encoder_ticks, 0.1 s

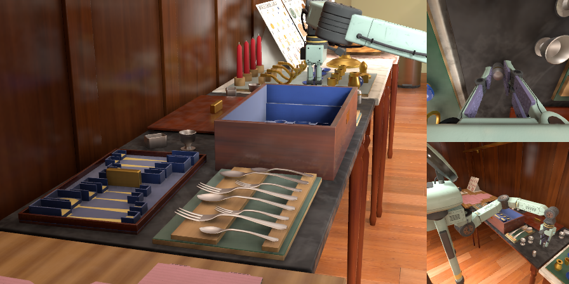R joints -11 105 92 86 75 89 102, 705 -303 814, 0 0 -100, -7 100 0, 22. Torso joints 543. Base. Camera 279 1524 1197, 37 -88 -28, -92 -38 -2
1918,3246,3094,3025,2896,3063,3209,22,543,0,0,2048

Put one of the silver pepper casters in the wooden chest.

1918,3252,3089,3022,2891,3070,3211,17,543,0,0,2048
